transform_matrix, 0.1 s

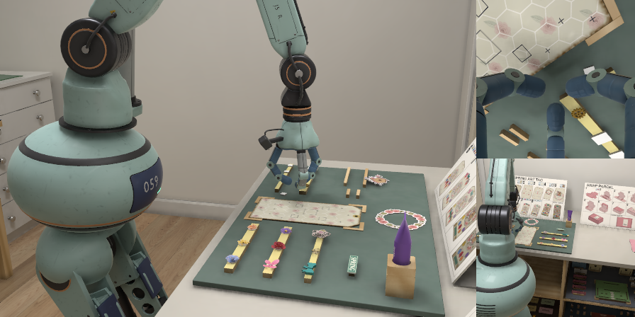R 397 81 44, 1 0 -100, -40 92 0, 23, tips 0 -19 132, 16 10 132, -17 10 133. Base. Camera 588 -985 446, -28 91 -30, 96 29 -2
matrix: -0.917 -0.400 0.010 0.397 -0.400 0.917 0.000 0.081 -0.009 -0.004 -1.000 0.044; gripper: 0.023; thumb: 0.000 -0.019 0.132; index: 0.016 0.010 0.132; middle: -0.017 0.010 0.133
base: 0.000 0.000 0.000

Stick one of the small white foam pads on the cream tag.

matrix: -0.847 -0.532 0.005 0.382 -0.532 0.847 0.000 0.088 -0.004 -0.002 -1.000 0.042; thumb: 0.000 -0.019 0.133; index: 0.017 0.010 0.133; middle: -0.016 0.010 0.133
